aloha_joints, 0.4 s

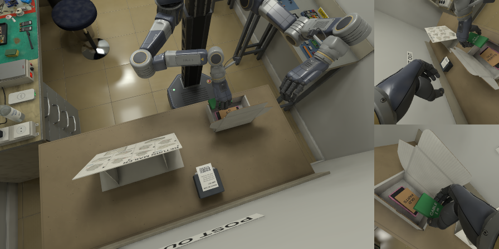R joints 33 86 -83 106 55 -81 64, 505 -69 171, 0 -1 -100, 99 15 0, 47, tips 15 10 124, 21 72 125, 4 71 125, -12 71 122, -28 67 109. L joints 15 98 -35 44 78 -96 -69, 645 101 399, 42 0 -91, 1 100 0, 30, tips 16 -24 125, 21 -69 125, 4 -69 126, -13 -70 121, -27 -72 109. Torso joints 590. Base. Camera 858 -378 983, -33 13 -94, 28 96 3
[0.254, 1.711, -0.615, 0.771, 1.364, -1.673, -1.201, 0.32, 0.016, -0.024, 0.125, 0.021, -0.069, 0.125, 0.004, -0.069, 0.126, -0.013, -0.070, 0.121, -0.027, -0.072, 0.109, 0.573, 1.507, -1.449, 1.845, 0.958, -1.417, 1.118, 0.48, 0.015, 0.010, 0.124, 0.021, 0.072, 0.125, 0.004, 0.071, 0.125, -0.012, 0.071, 0.122, -0.028, 0.067, 0.109, 0.590, 0.000, 0.000, 0.000]

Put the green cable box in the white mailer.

[0.253, 1.717, -0.615, 0.767, 1.365, -1.674, -1.200, 0.32, 0.016, -0.024, 0.125, 0.022, -0.069, 0.125, 0.004, -0.069, 0.125, -0.013, -0.069, 0.121, -0.028, -0.072, 0.109, 0.287, 1.416, -1.578, 1.701, 0.776, -1.488, 1.429, 0.33, 0.015, 0.025, 0.123, 0.021, 0.065, 0.124, 0.005, 0.066, 0.124, -0.012, 0.070, 0.121, -0.027, 0.067, 0.109, 0.588, 0.000, 0.000, 0.000]
